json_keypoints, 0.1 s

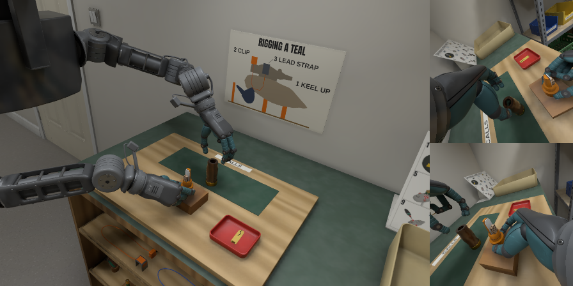R 637 90 67, -1 81 -58, 100 1 0, 14, tips 19 27 124, 19 67 125, 6 45 62, -10 43 56. L 649 208 137, -1 0 -100, -100 -1 1, 56, tips 15 -13 124, 23 -84 126, 6 -84 125, -10 -40 65. Camera 1061 -398 614, -48 71 -51, 80 60 7
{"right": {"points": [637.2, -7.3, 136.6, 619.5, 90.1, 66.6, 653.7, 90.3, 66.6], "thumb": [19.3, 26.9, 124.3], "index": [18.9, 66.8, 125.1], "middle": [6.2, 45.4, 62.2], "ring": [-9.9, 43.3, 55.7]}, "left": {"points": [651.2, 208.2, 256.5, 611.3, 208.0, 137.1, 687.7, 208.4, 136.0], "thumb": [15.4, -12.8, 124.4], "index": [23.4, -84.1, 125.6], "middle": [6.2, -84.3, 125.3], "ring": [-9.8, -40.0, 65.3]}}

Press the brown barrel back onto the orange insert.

{"right": {"points": [636.8, -6.4, 133.7, 625.5, 90.7, 63.3, 645.5, 90.9, 63.2], "thumb": [22.7, 60.7, 110.4], "index": [20.0, 37.4, 113.2], "middle": [6.2, 45.4, 62.1], "ring": [-9.9, 43.3, 55.8]}, "left": {"points": [651.2, 208.2, 249.5, 609.8, 208.0, 130.1, 689.2, 208.5, 129.0], "thumb": [15.3, -9.5, 124.3], "index": [23.4, -83.0, 125.6], "middle": [6.2, -83.4, 125.2], "ring": [-9.8, -40.0, 66.2]}}
